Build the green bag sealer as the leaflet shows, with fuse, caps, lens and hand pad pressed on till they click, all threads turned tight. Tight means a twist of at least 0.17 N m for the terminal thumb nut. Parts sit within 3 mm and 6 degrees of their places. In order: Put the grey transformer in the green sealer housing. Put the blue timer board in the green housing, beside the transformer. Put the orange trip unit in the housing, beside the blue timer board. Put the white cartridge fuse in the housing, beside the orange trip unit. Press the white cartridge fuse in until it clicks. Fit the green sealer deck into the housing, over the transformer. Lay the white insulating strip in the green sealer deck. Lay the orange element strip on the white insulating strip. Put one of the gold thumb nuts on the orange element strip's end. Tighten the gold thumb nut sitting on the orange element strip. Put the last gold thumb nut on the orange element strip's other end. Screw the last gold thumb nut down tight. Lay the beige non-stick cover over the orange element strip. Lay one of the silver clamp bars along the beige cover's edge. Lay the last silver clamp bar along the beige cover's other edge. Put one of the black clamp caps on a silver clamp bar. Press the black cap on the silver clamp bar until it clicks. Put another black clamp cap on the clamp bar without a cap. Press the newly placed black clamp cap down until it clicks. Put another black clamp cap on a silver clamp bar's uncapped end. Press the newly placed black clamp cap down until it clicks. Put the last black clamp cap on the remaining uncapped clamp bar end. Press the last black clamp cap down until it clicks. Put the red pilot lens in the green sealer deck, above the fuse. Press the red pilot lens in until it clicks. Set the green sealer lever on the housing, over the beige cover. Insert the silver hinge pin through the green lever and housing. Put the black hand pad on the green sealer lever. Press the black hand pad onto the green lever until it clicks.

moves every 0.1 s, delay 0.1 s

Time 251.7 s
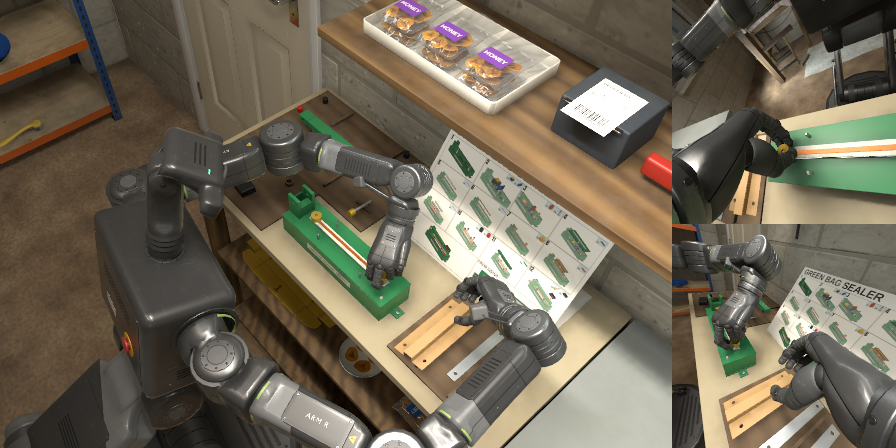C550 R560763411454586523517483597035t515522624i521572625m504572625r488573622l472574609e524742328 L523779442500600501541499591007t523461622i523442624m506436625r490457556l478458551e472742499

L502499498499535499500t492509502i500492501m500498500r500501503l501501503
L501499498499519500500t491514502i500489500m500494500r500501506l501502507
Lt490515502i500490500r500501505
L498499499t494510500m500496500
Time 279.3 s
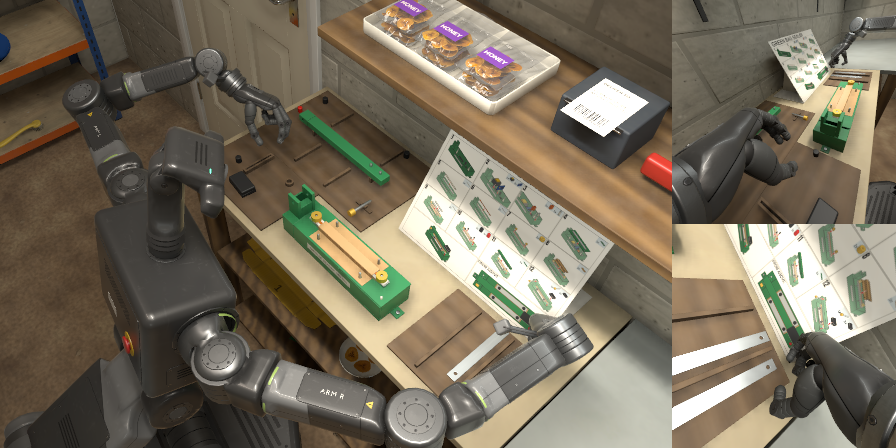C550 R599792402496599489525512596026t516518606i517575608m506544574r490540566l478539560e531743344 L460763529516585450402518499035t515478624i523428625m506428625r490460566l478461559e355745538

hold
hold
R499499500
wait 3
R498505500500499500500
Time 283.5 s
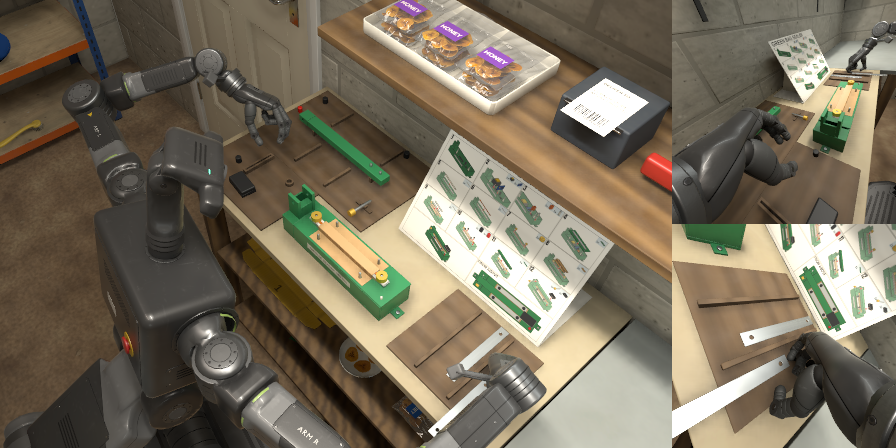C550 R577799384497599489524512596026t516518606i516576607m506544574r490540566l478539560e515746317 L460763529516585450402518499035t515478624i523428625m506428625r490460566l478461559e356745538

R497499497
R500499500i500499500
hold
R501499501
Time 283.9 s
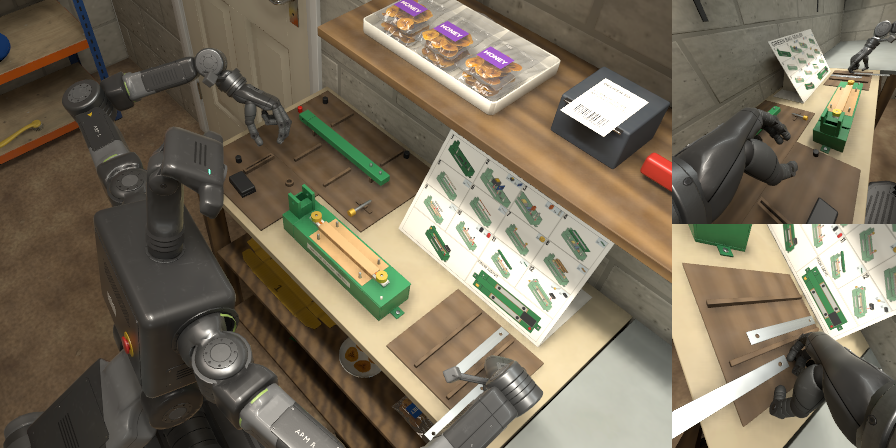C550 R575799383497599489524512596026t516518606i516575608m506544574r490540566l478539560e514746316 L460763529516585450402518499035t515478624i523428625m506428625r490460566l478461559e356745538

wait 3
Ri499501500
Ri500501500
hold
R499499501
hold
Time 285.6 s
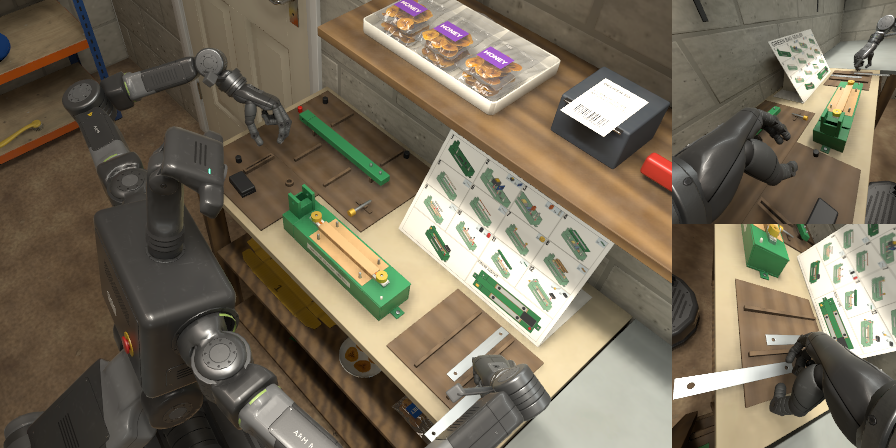C550 R571794380500600492495508600021t517521606i517571607m506544574r490540566l478539560e513745315 L460763529516585450402518499035t515478624i523428625m506428625r490460566l478461559e355745538

R477486486505463501500i500502500m500500502r500500501l500500501
R482492489504470501500i500502500
R487499493502478501500
R492507496501489501500
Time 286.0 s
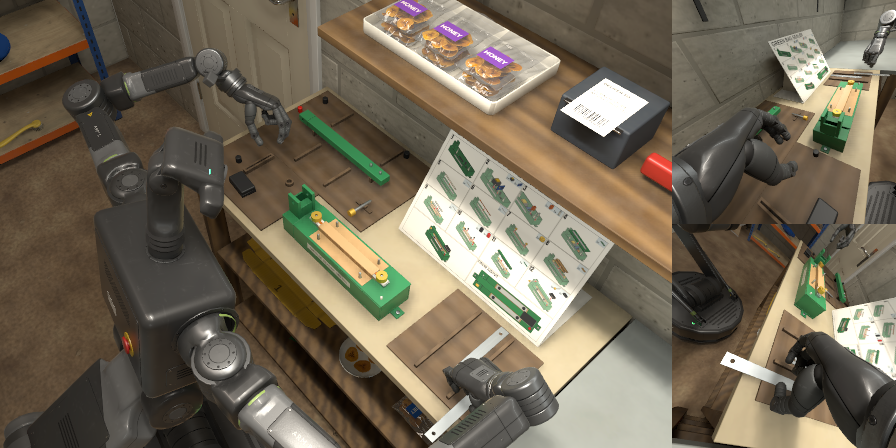C550 R561788375503600501442501582019t517523606i517571607m506544574r490540566l479539560e513745315 L460763529516585450402518499035t515478624i523428625m506428625r490460566l478461559e356745538

R496511498500496500500
R499509499
R500505500500500500500
hold
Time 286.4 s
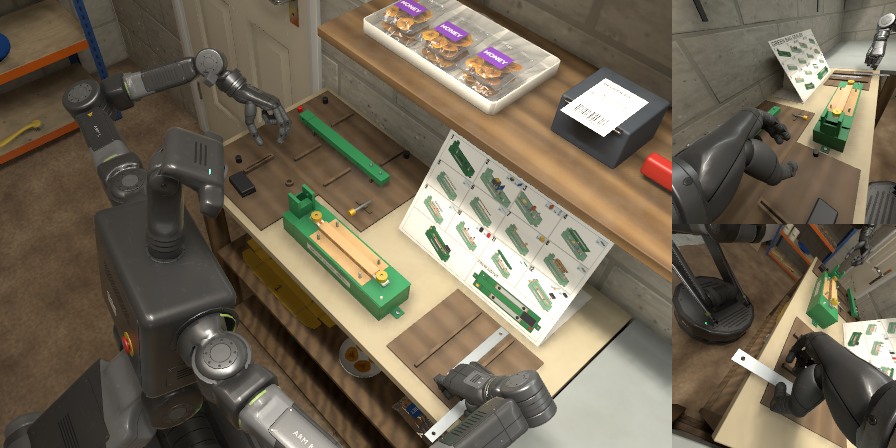C550 R559791374502600501434500575020t517523606i517571607m506544575r490540566l479539560e514746315 L460763529516585450402518499035t515478624i523428625m506428625r490460566l478461559e356745538

hold
hold
R499505499499500501500
R498511499
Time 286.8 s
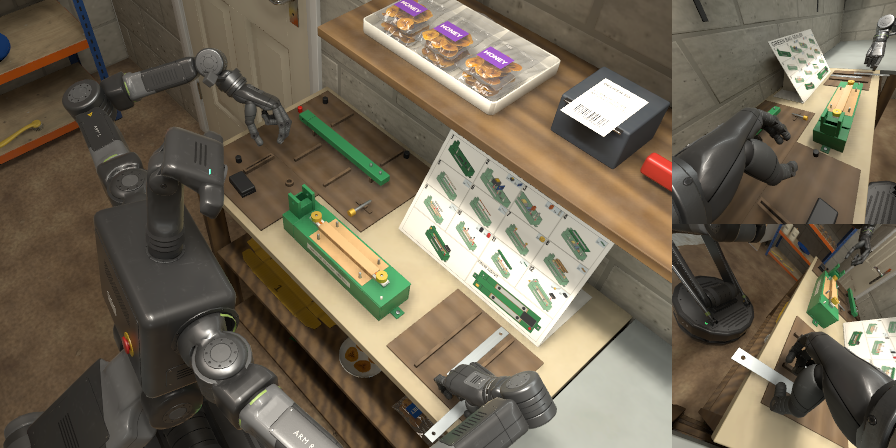C550 R559792374502600502434500575020t517523606i517571607m506544575r490540566l479539560e514746315 L460763529516585450402518499035t515478624i523428625m506428625r490460566l478461559e356745538

R498515500499500502500
R498515500
R499513500
R499510499500500500500
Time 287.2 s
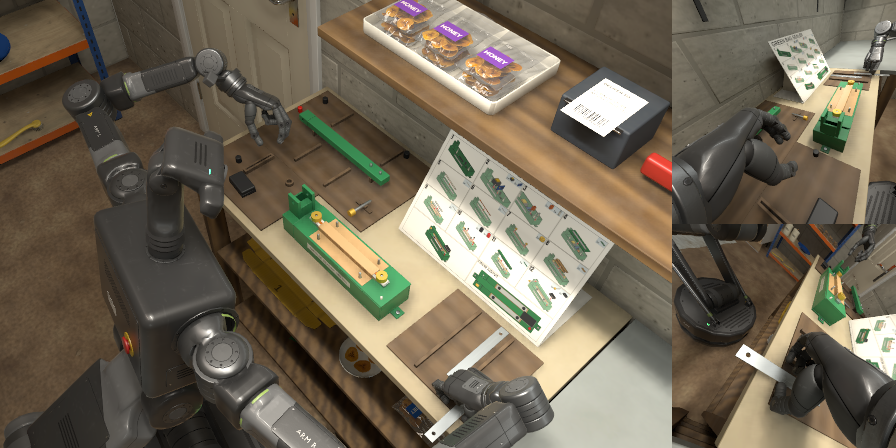C550 R558798374499600500434499575020t517523606i517571607m506544575r490540566l479539560e514747316 L460763529516585450402518499035t515478624i523428625m506428625r490460566l478461559e356745538

R499505500
hold
Rt500500501
Rt501502501i500498501
Rt501504501i500496501
hold
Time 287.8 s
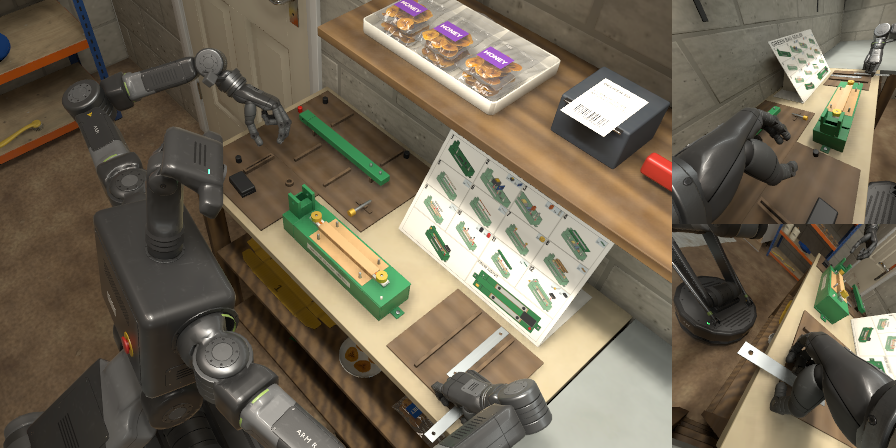C550 R558800374500600500434500575020t517523606i517571607m506544575r490540566l479539560e514748316 L460763529516585450402518499035t515478624i523428625m506428625r490460566l478461559e356745538

R499502499t500504500i500495500
Ri500495500
Rt500503500
Rt501503500i501495500
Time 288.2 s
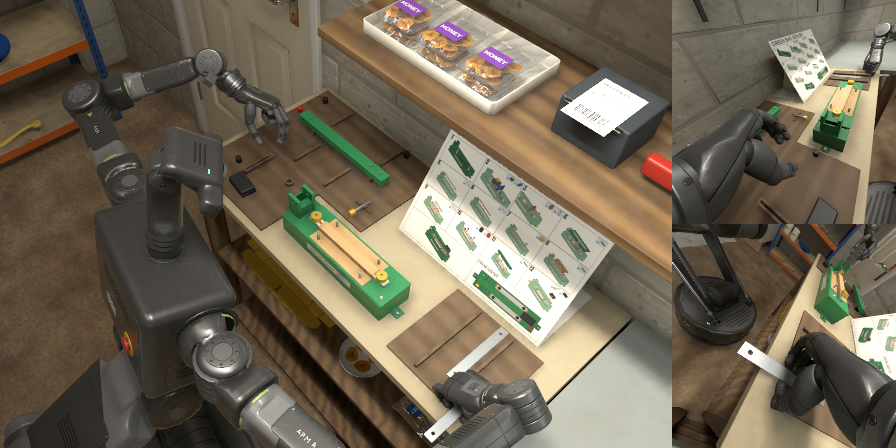C550 R558800374500600500434500575014t517525606i517566607m506544575r490540566l479539560e514748316 L460763529516585450402518499035t515478624i523428625m506428625r490460566l478461559e356745538

Rt501503500i501495500
Rt501504500
Ri500496500
Rt500501500i500499500
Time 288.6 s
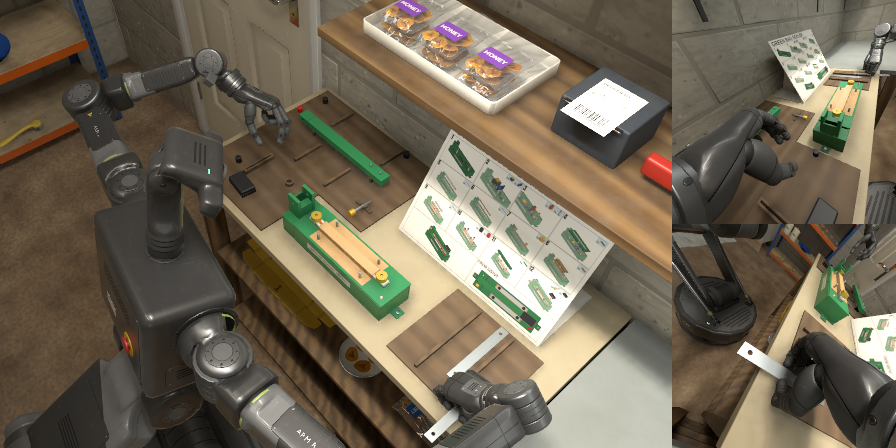C550 R558800374500600500434500575009t517528606i518562608m506544574r490540566l479539560e514748316 L460763529516585450402518499035t515478624i523428625m506428625r490460566l478461559e356745538

Rt500503499i500497498m500500498r500500499l500500499
Ri501496498m500500497r500500497l500500497
Rt501505499i501494498m500500497
Rt501505498i501493497m500500497r500500497
Ri501492497m500500497r500500497l501501498
hold
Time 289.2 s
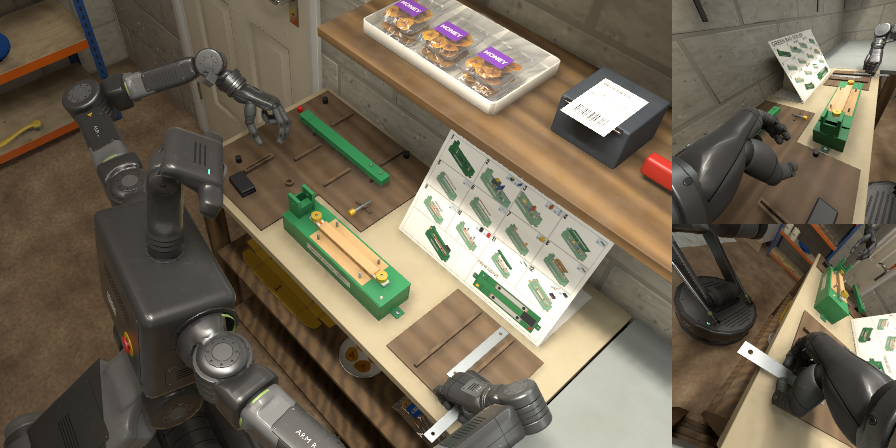C550 R558800374500600500434500575008t517530606i518562608m506544571r491540563l479539557e514748316 L460763529516585450402518499035t515478624i523428625m506428625r490460566l478461559e356745538

Rt501506497i502491496m500500497r500500497l501501498
R499500500
R499498500i501491496m500500497r499500497l500500498
R499492500
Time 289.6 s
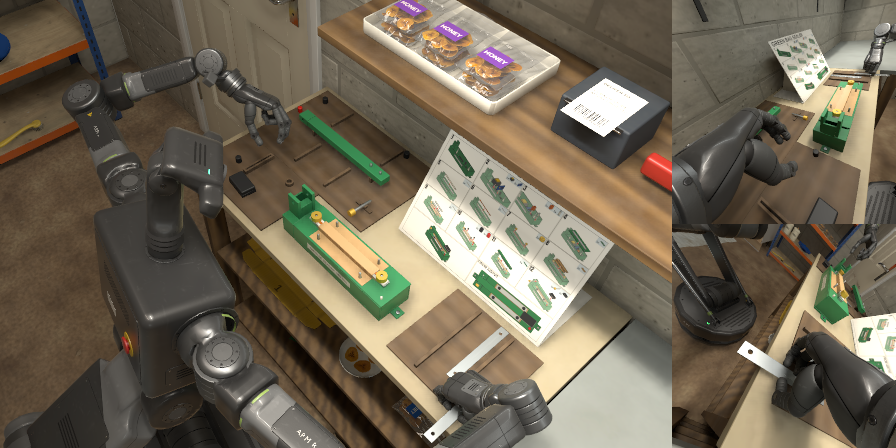C550 R558800374500600500434500575008t518530606i519562608m506544567r491540560l479540554e514748316 L460763529516585450402518499035t515478624i523428625m506428625r490460566l478461559e356745538

R499485500t500505497i501492496m500500497r500501498l500500498
R499482500t499503498i501494498l500501498
R499484500t499502498i501495498m500501498l500501499
R499489500t499503498i500494498r499502499
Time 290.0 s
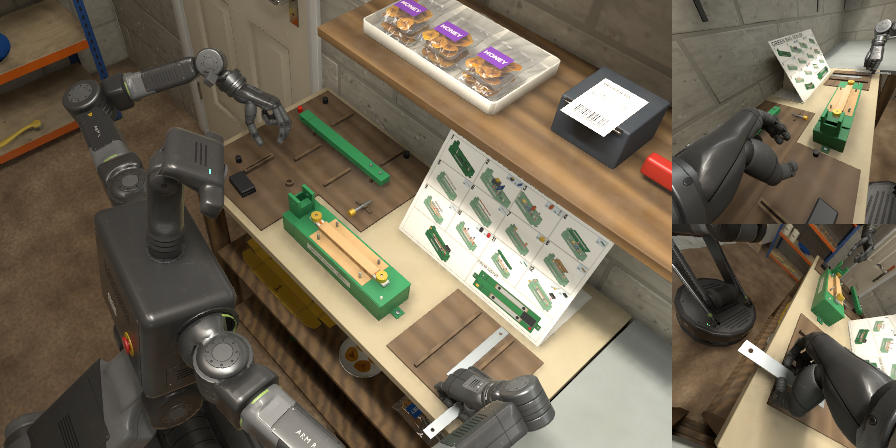C550 R558797374500600500434499575008t518530607i518562608m506544565r490541558l479540552e514747316 L460763529516585450402518499035t515478624i523428625m506428625r490460566l478461559e356745538

Ri501493497
Rt500504497l500501499
Rt500505497i502492496
R499498499t500506496i502491495
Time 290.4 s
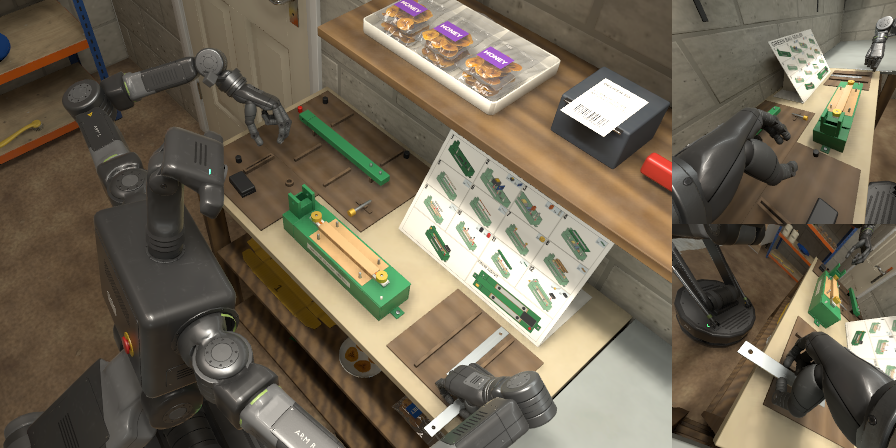C550 R558793374500600500434499575009t518530607i518562608m506545563r490543557l478541552e514747316 L460763529516585450402518499035t515478624i523428625m506428625r490460566l478461559e356745538

R499498500t500507496m500500499
R496495506499503500500
R492492514499507500500r500501499e497495497
R486485527498514500500
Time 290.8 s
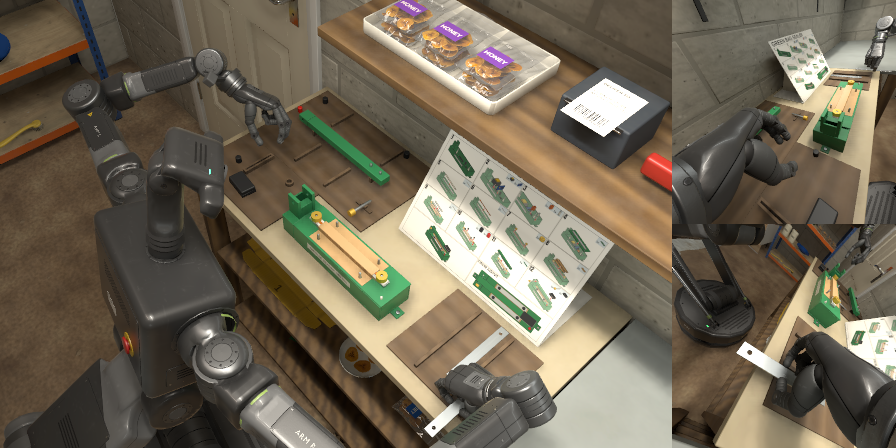C550 R558793374499600500435500576008t518530607i518562608m506545563r490543556l478542551e514747316 L460763529516585450402518499035t515478624i523428625m506428625r490460566l478461559e356745538

R480480537498519500500
R477477544498522500500
R476476546498523500500
R475478547497523500500
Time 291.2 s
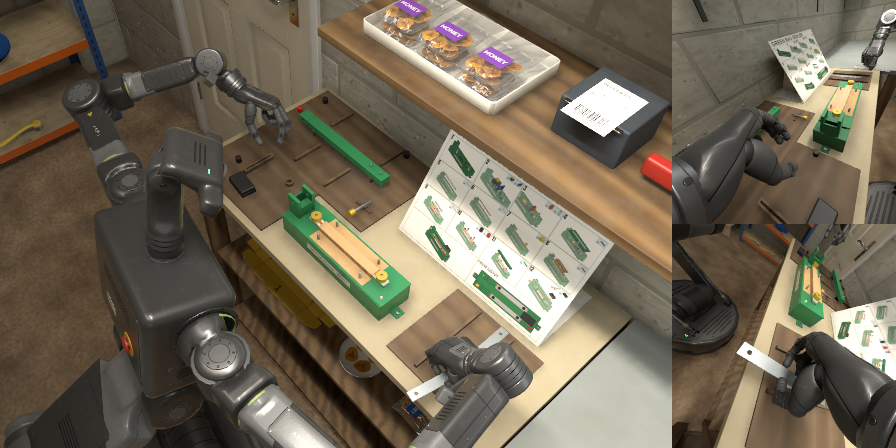C550 R552787386499600497451502587008t518530607i518562608m506545562r490543556l478542551e513745315 L460763529516585450402518499035t515478624i523428625m506428625r490460566l478461559e356745538

R475481548497524500500e508490509
R475484548497524500500
R475488549498524500500
R474492549498524500500
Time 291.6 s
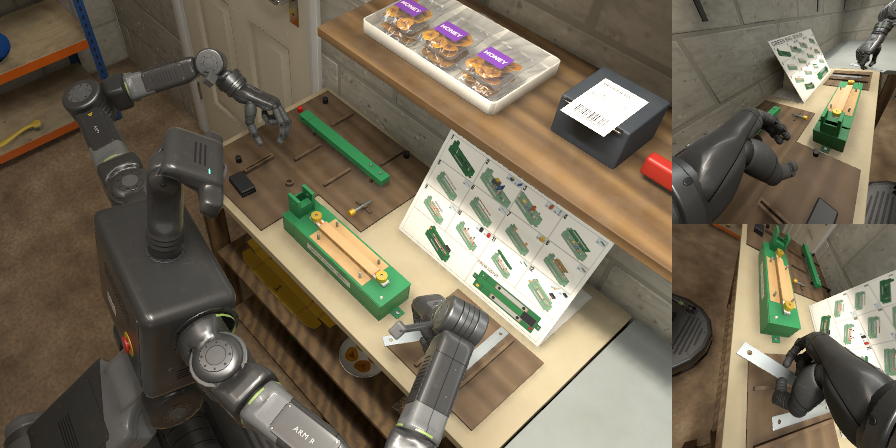C550 R543779405498600493482506598008t518530607i518562608m506545562r490543556l478542551e517741319 L460763529516585450402518499035t515478624i523428625m506428625r490460566l478461559e356745538

R474495550498524500500
R474497550498524500500
R474499550497524501500e522481547
R474499549497523501500e520479553
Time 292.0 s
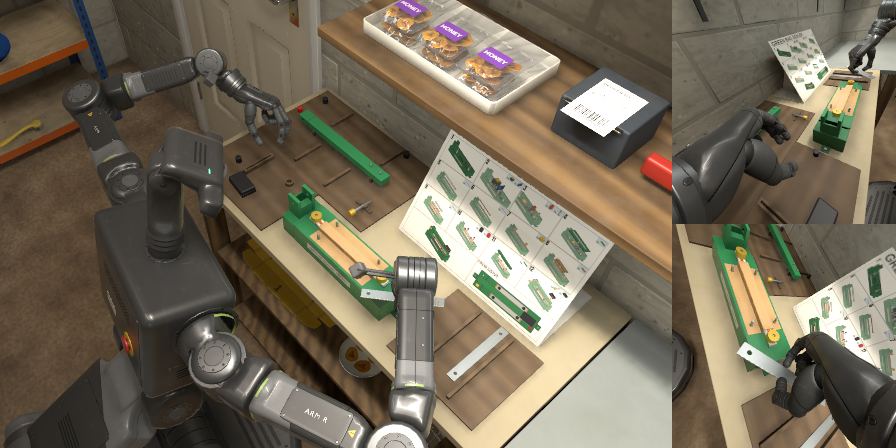C550 R533777425496599490514510598008t518530607i518562608m506545562r490543556l478542551e525737332 L460763530516585450402518499035t515478624i523428625m506428625r490460566l478461559e356745538

R474498550498524500500e517478560
R474499550498524500500e512477566
R475499549498524500500
R476498546498522500500
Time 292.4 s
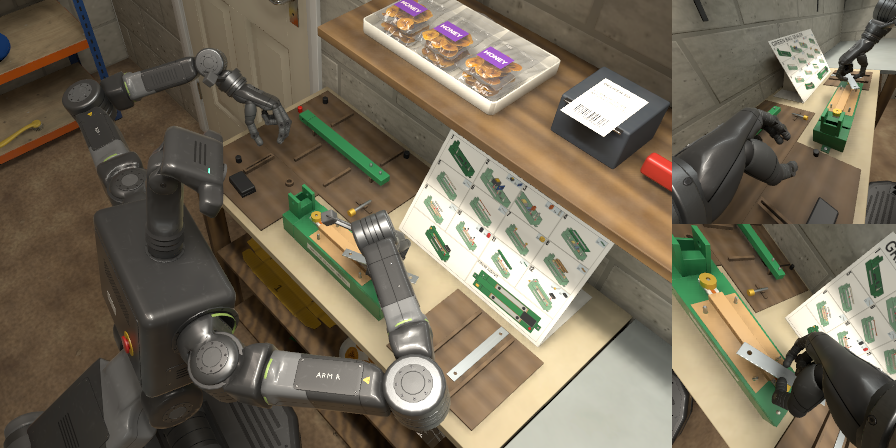C550 R521777448491599488548515586008t518530607i518562608m506545562r490543556l478542551e532728355 L460763530516585450402518499035t515478624i523428625m506428625r490460566l478461559e355744538

R478499540498520500500
R484501530498515500500
R489504520499511500500
R494508510
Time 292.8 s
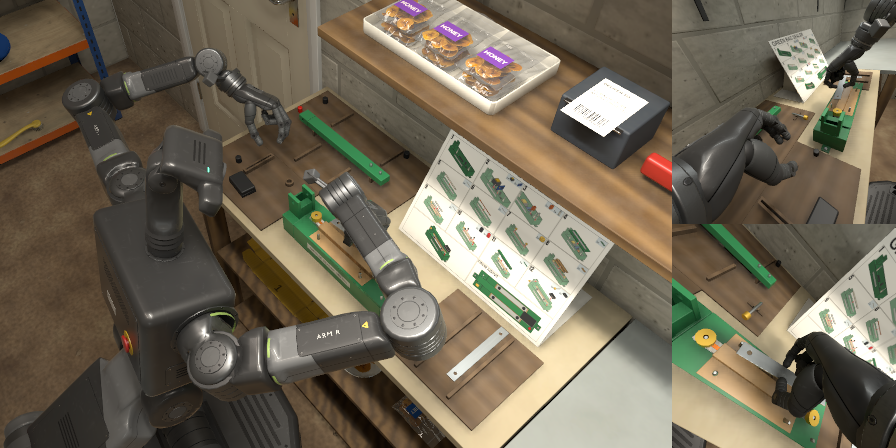C550 R512777465488598487570518570008t518530607i518562608m506545562r490543556l478542551e531722379 L460763530516585450402518499035t515478624i523428625m506428625r490460566l478461559e355744538

R497510502
R500508499
R500504499
hold
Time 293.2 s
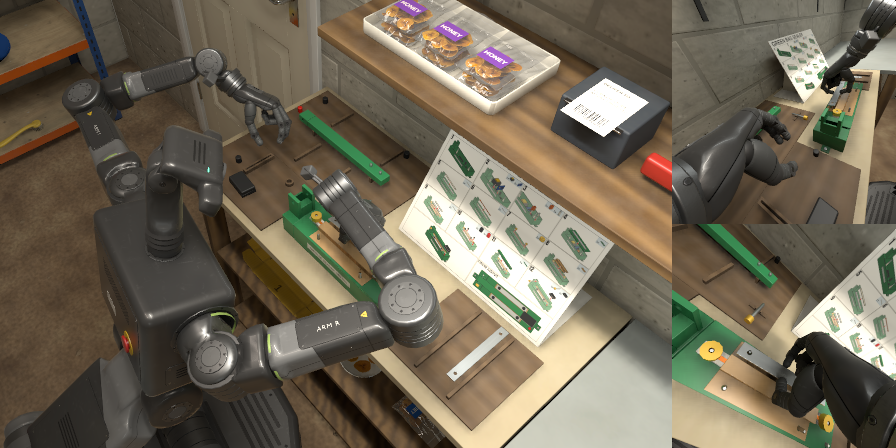C550 R511781468487598488573518566008t518530607i518562608m506545562r490543556l478542551e531723384 L460763530516585450402518499035t515478624i523428625m506428625r490460566l478461559e355744538

hold
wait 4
R500499497
hold
hold
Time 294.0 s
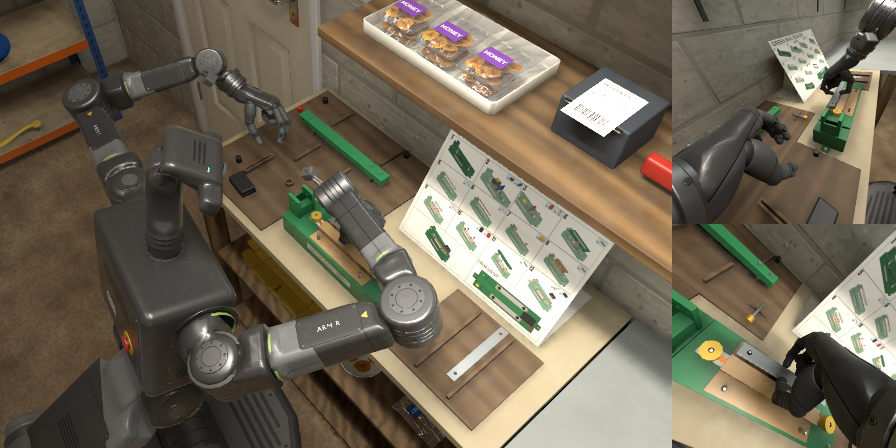C550 R511781468487598488573518566008t518530607i518562608m506545562r490543556l478542551e531724384 L460763530516585450402518499035t515478624i523428625m506428625r490460566l478461559e355744538

hold
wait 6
R500498499501502499500e499495500
R500498499503503498500
R499499499503503498500
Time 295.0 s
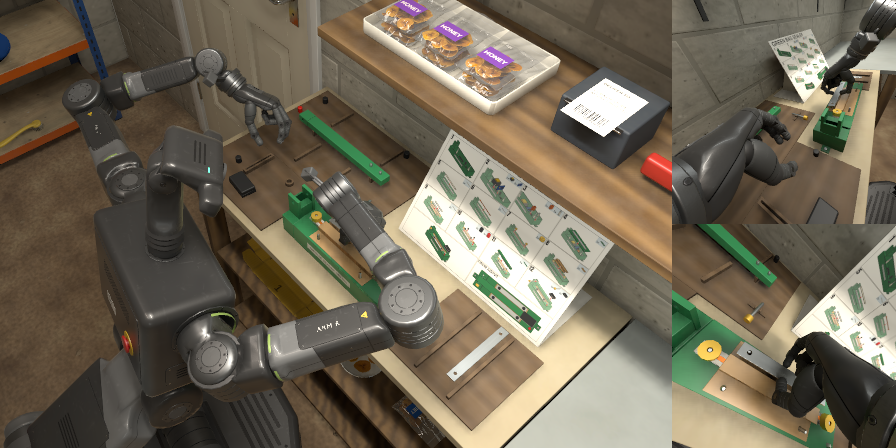C550 R511781468487599488573517566008t518530607i518562608m506545562r490543556l478542551e531723384 L460763530516585450402518499035t515478624i523428625m506428625r490460566l478461559e355744538

R500500499501501498500
R500501498
R500501498500500500500
hold
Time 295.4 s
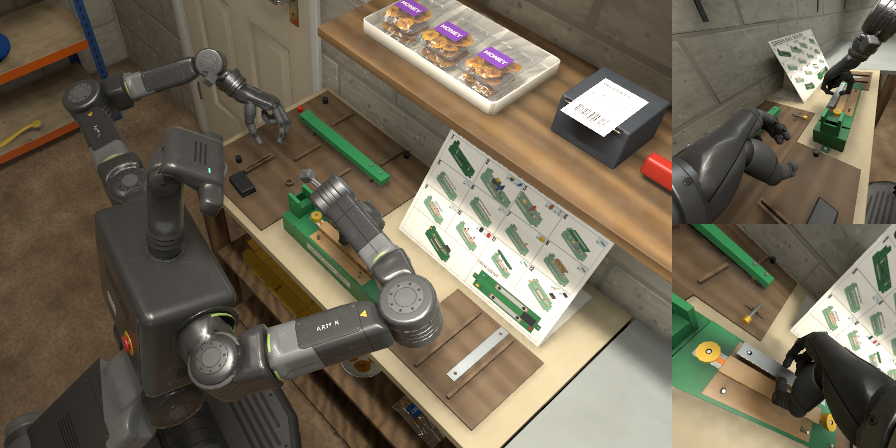C550 R511782468490599490575514564008t518530607i518562608m506545562r490543556l478542551e531723384 L460763530516585450402518499035t515478624i523428625m506428625r490460566l478461559e355745538

R499500499
R499500500501499501500
R500500499
R501500499501499501500
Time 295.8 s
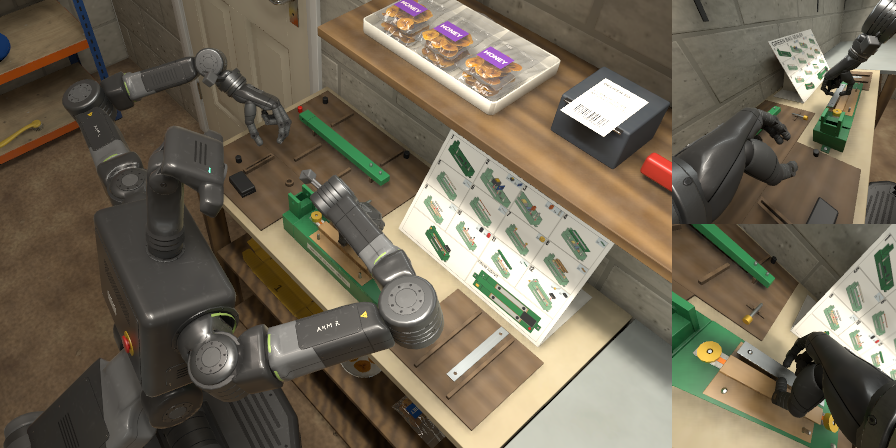C550 R511782468489599491575514565008t518530607i518562608m506545562r490543556l478542551e531723384 L460763530516585450402518499035t515478624i523428625m506428625r490460566l478461559e355745538

R501500499501499501500
R500499499501500501500
R499499498501501501500
R499499498499501503500
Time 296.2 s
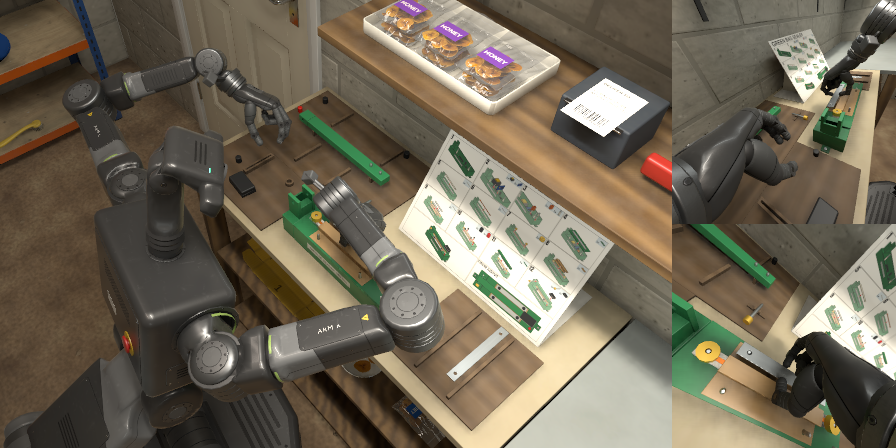C550 R511783468487599492574515565008t518530607i518562608m506545562r490543556l478542551e532724383 L460763530516585450402518499035t515478624i523428625m506428625r490460566l478461559e355745538

R500500499497500505500
hold
R500500499499500502500
hold
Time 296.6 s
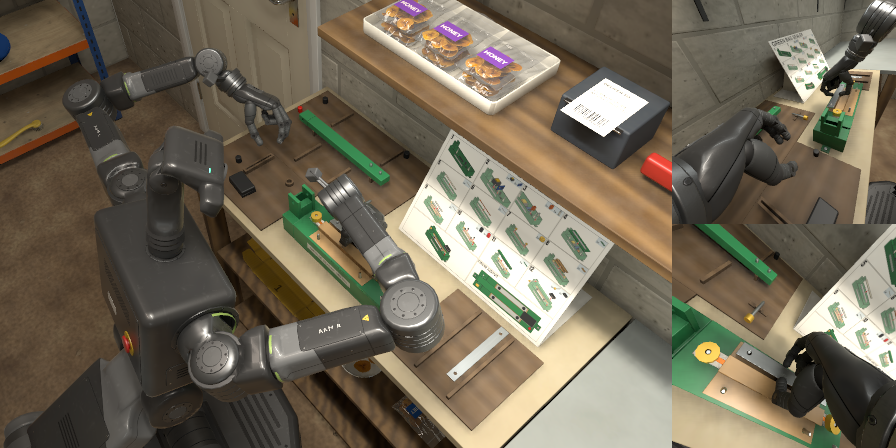C550 R511783468483598490574520565008t518530607i518562608m506545562r490543556l478542551e532725383 L460763530516585450402518499035t515478624i523428625m506428625r490460566l478461559e355745538

hold
hold
Rt499504498i500495498
Rt500501500i500499500
Rt500499500i500501500
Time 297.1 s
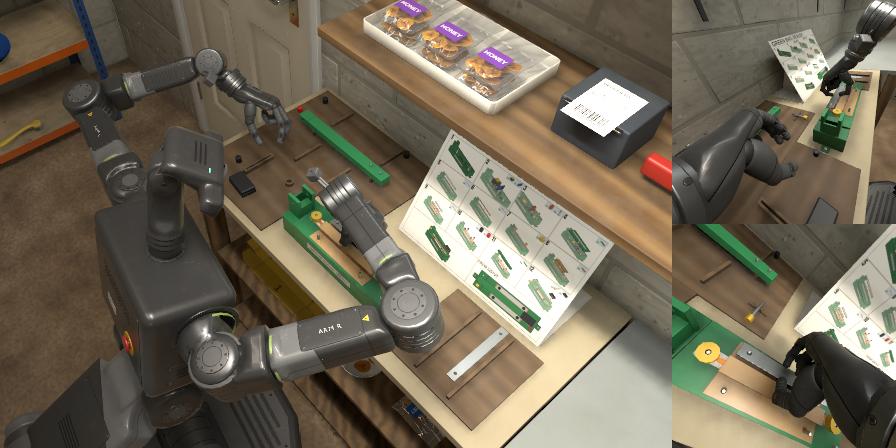C550 R511783468482598489574521564008t517530607i518562608m506545562r490543556l478542551e532725383 L460763530516585450402518499035t515478624i523428625m506428625r490460566l478461559e355745538

Rt500498500i500502500
Rt500497500i500503500
Rt500494500i500506499m500499503r500498502l500499502
Rt499496499i499506499m500499506r500499504l500499503
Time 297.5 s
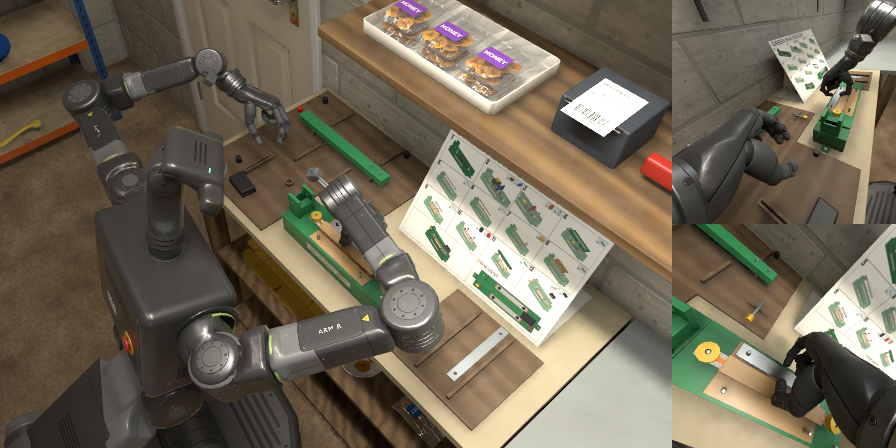C550 R511783468482598489574520564012t517527607i518565609m506545563r490543556l478542551e532725383 L460763530516585450402518499035t515478624i523428625m506428625r490460566l478461559e355745538

Rm500500507r500498507l501498506
Rm500500506l500499504
Rm500500506r500500504l500500503
R499497499r500500502l500500502
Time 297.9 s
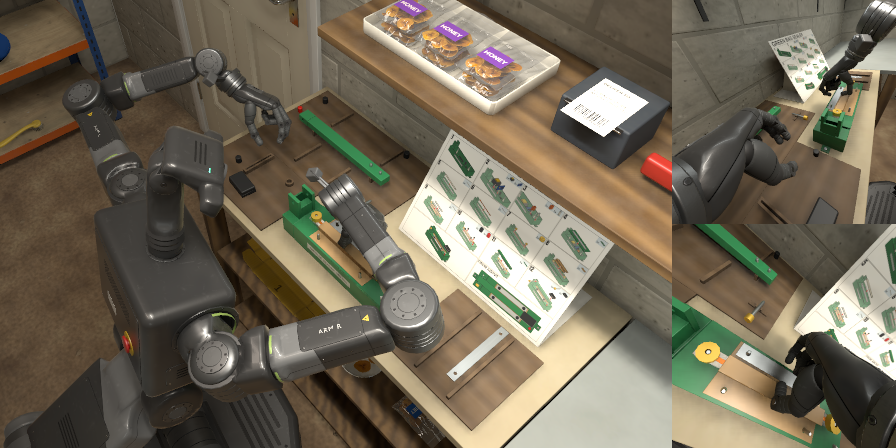C550 R511783468482598489574520564018t517524606i517570608m506544570r490541562l478540556e532725383 L460763530516585450402518499035t515478624i523428625m506428625r490460566l478461559e355745538

R499493499r500500502
R500490499m500500501
R500490498l501500501
R500492498r500499501
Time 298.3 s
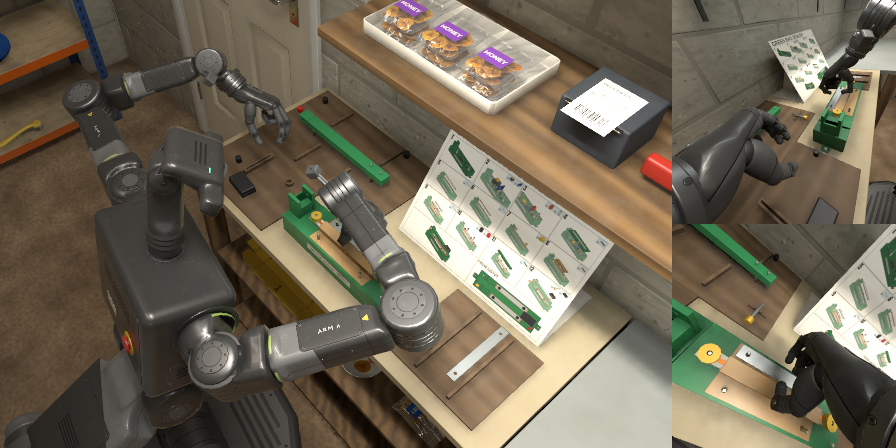C550 R511781468482598489574520564018t516524606i517570608m506544574r490541565l478540558e532724383 L460763530516585450402518499035t515478624i523428625m506428625r490460566l478461559e355745538

hold
Rr500499501l500499501
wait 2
R507499495500504500500t500495500i499505500
R517499489500509499500t500494500
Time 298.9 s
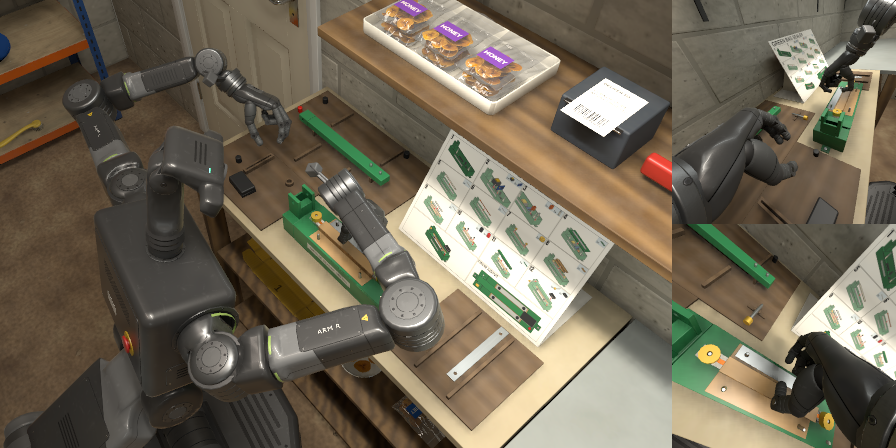C550 R511779468482598489574520564018t516524606i517570608m506544574r490540566l478539559e532723382 L460763530516585450402518499035t515478624i523428625m506428625r490460566l478461559e355745538

R533499480500516499500e501497482
R546499472499523498500i500502500
R556499467499528498500
R559499465499529498500
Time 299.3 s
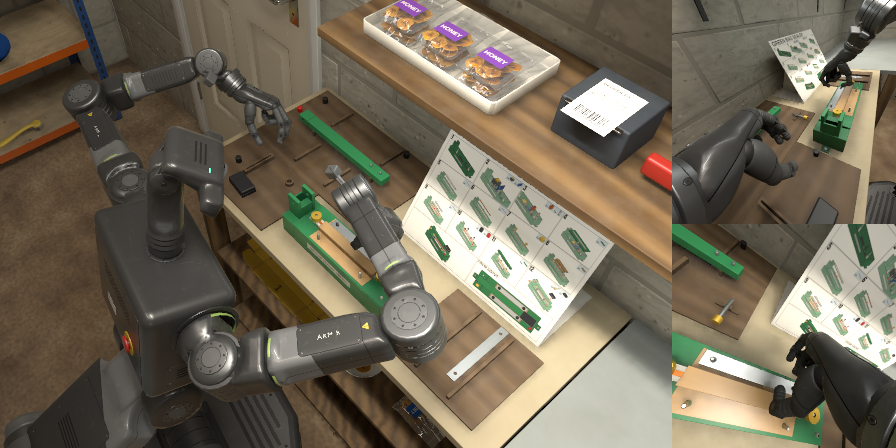C550 R520779463482598492583520552026t517518606i516575608m506544574r490540566l478539559e532723375 L460763530516585450402518499035t515478624i523428625m506428625r490460566l478461559e356745538

R560499464499530498500e500501478
R560499464499531498500e499499482
R560501465499531497500
R560504465499530497500
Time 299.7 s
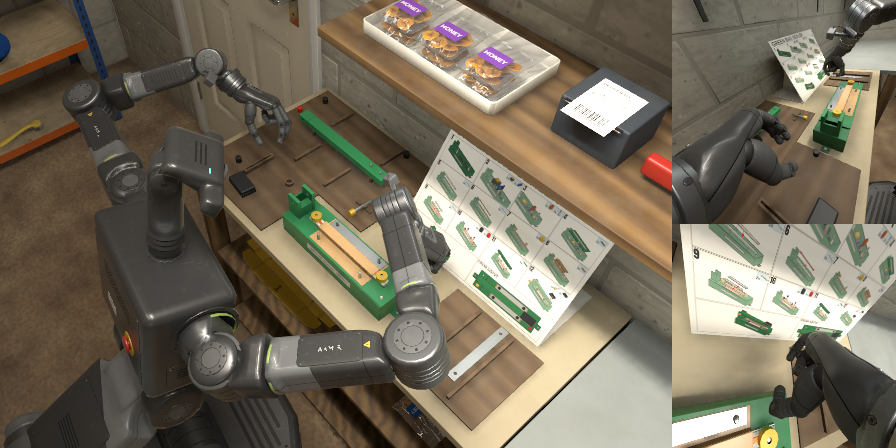C550 R547779447482598499598518508026t517518606i516576608m506544574r490540566l478539559e532724366 L460763530516585450402518499035t515478624i523428625m506428625r490460566l478461559e355745538

R560508465499530497500
R558511466499530497500
R552513469499528498500e502507506
R545513472499524498500
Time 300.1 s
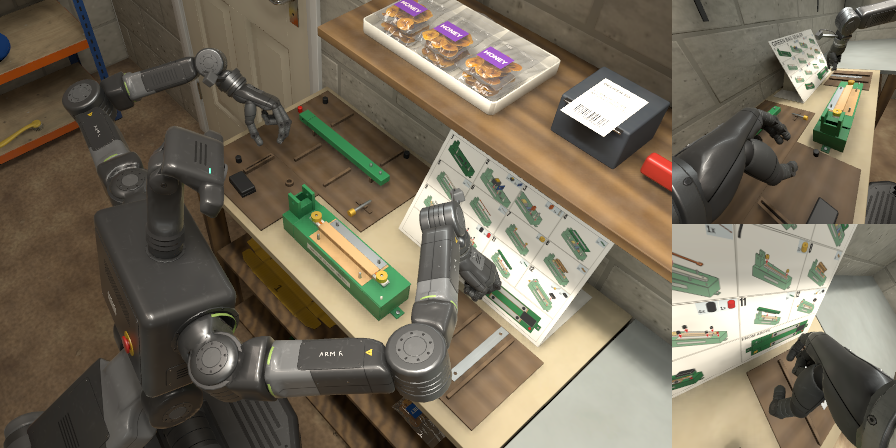C550 R572783434486599505593515466026t517518606i516576608m506544574r490540566l478539559e533727363 L460763530516585450402518499035t515478624i523428625m506428625r490460566l478461559e355745538

R534513479499518498500
R523514486499512498500
R512514493500507499500
R504513497
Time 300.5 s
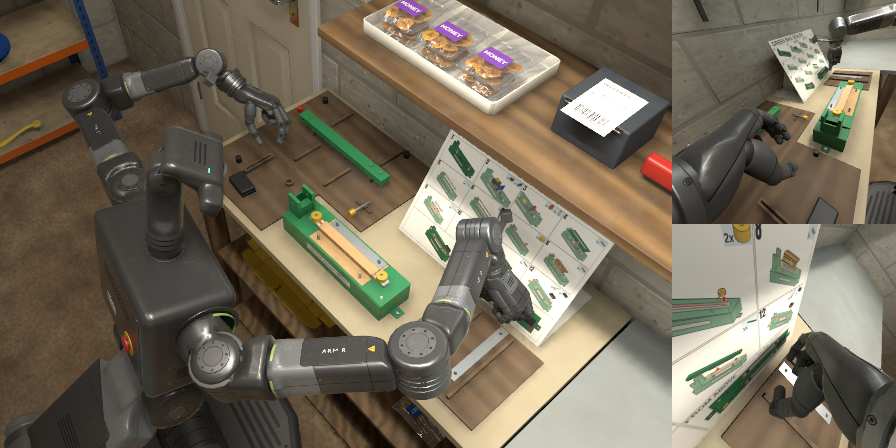C550 R587788425489599507581513442026t517518606i516576608m506544574r490540566l478539559e534731366 L460763530516585450402518499035t515478624i523428625m506428625r490460566l478461559e355744538

R500509499
R499504499
hold
hold
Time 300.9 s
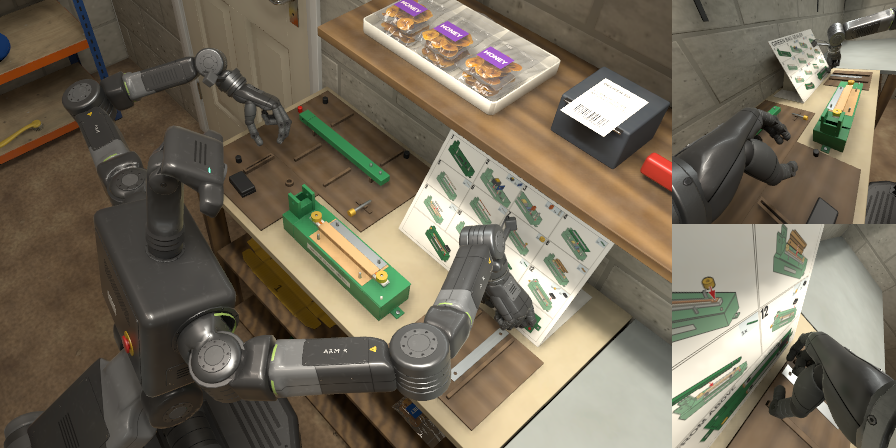C550 R588793425490599507579513440026t517518606i516576608m506544574r490540566l478539559e534733367 L460763530516585450402518499035t515478624i523428625m506428625r490460566l478461559e355744538

hold
R498504499
R496508498500499499500
R496511497
R497511497
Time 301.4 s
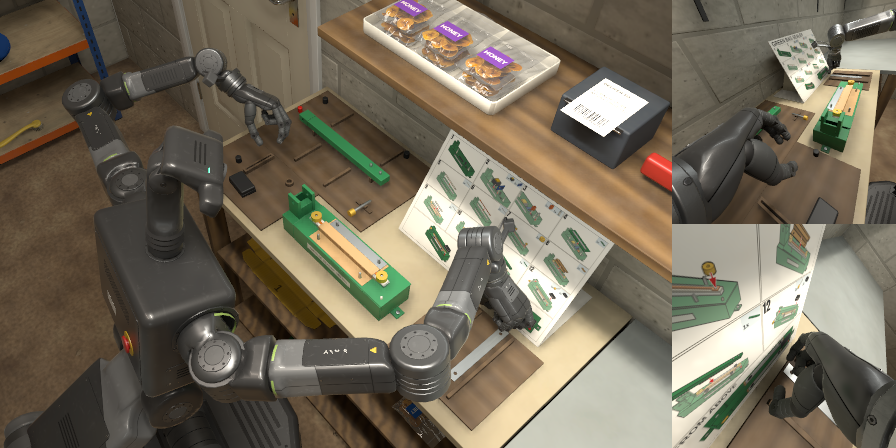C550 R587794424490599507580512441026t517518606i516576608m506544574r490540566l478539559e534734366 L460763530516585450402518499035t515478624i523428625m506428625r490460566l478461559e355744538

R498510498
R499507499
hold
hold
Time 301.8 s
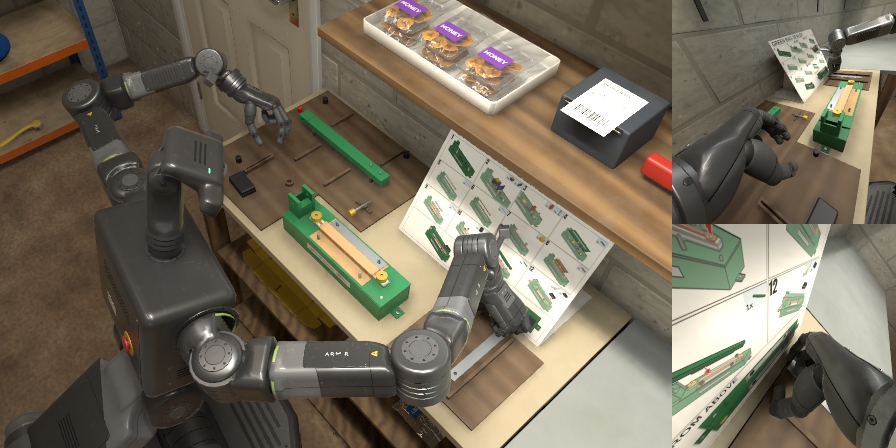C550 R587799424491599507580512441026t517518606i516576608m506544574r490540566l478539559e535735365 L460763530516585450402518499035t515478624i523428625m506428625r490460566l478461559e355744538

R500499499
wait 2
R498499498500499500500
R497499497500497500500
R496499495500496500500
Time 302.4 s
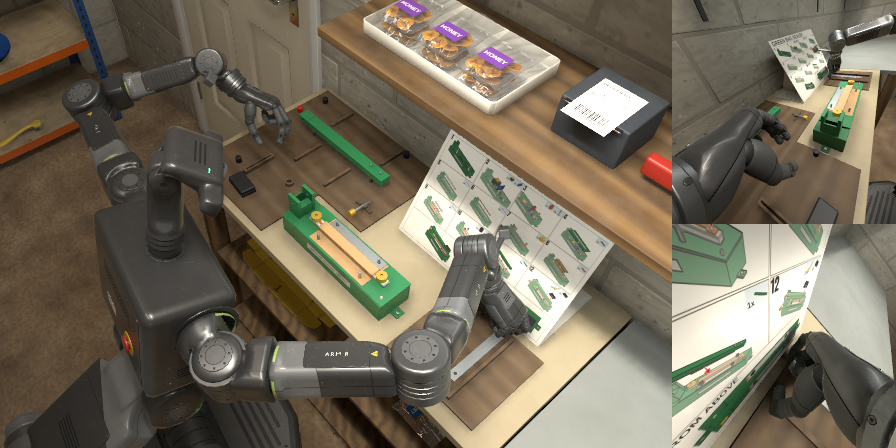C550 R587799424490599507580512441026t517518606i516576608m506544574r490540566l478539559e535736365 L460763530516585450402518499035t515478624i523428625m506428625r490460566l478461559e355744538

R495499495500496500500
R495499494500496500500e499496492
R495499495500495500500
R495499495500495500500
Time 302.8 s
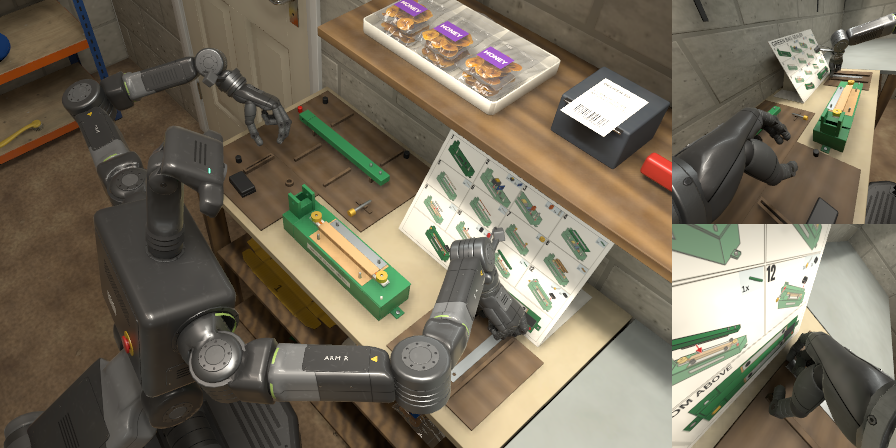C550 R585799422490599506583512446026t517518606i516576608m506544574r490540566l478539559e534735362 L460763530516585450402518499035t515478624i523428625m506428625r490460566l478461559e355745538

R495499495501496500500
hold
R498499498500499501500
Ri499500500
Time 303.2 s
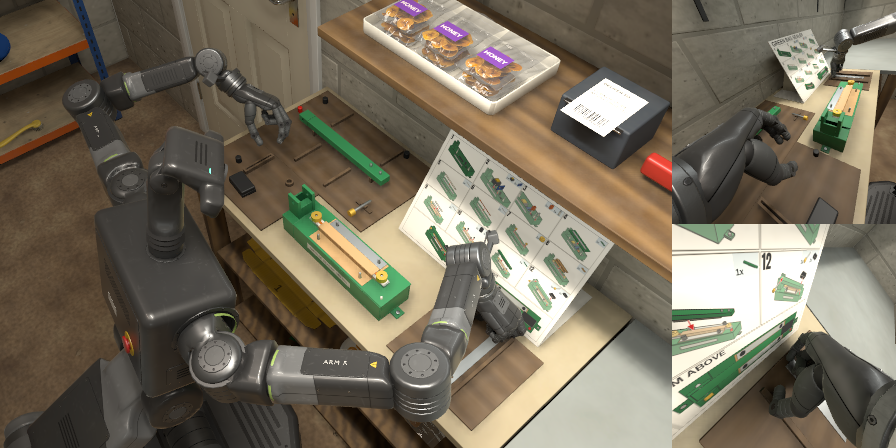C550 R583799421490599506586512451026t517518606i517576608m506544574r490540566l478539559e534734359 L460763530516585450402518499035t515478624i523428625m506428625r490460566l478461559e355745538

R500499499500500500500
hold
hold
R497500496500495500500
R493500493500488500500
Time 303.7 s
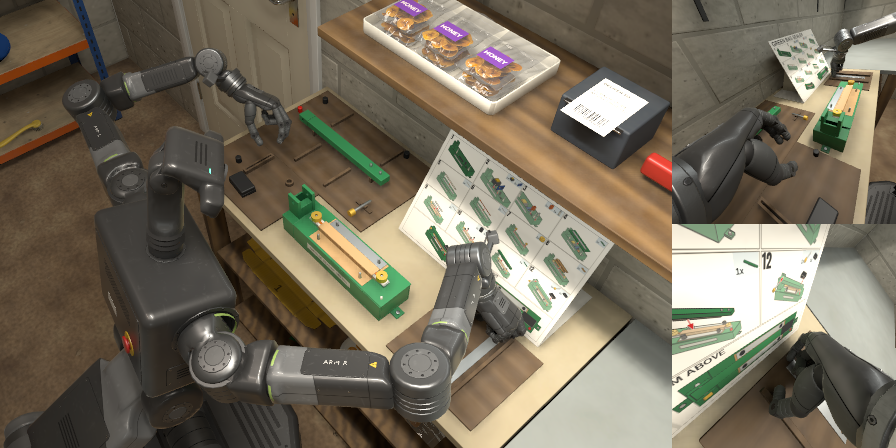C550 R583799421490599506586512451026t517518606i516576608m506544574r490540566l478539559e534734359 L460763530516585450402518499035t515478624i523428625m506428625r490460566l478461559e355745538

R489500489500482500500
R488499487500481500500
R487499485500481500500
R487500484501481500500
